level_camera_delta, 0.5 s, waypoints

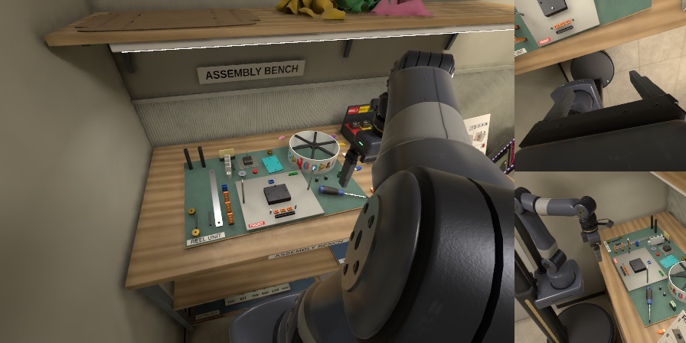R 252 346 339, 0 100 0, 97 0 25, 105. Base. Camera 688, 0 70 72, 100 0 0

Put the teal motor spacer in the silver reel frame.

R429542659507494503483 B500500500
